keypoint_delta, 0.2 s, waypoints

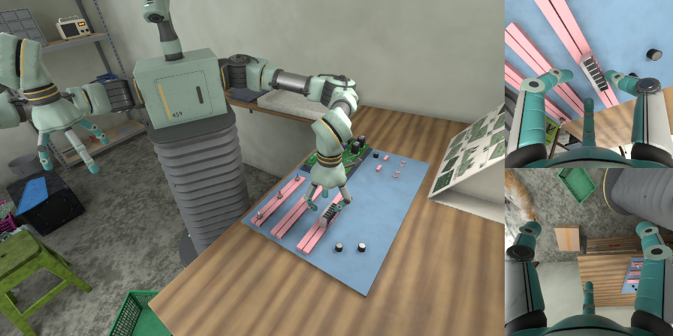R -469 306 531, 0 100 0, 96 0 28, 142, tips 0 -82 147, 71 41 147, -71 41 147. L 151 538 526, 0 100 0, 76 0 -65, 55, tips 0 35 146, 31 -18 146, -30 -18 146. Base. Camera 624, -7 59 80, 99 12 0

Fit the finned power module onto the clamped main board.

R500500500500500500500500500 L500510500496501503503501497t500500500i500500500m500499500 B500500500
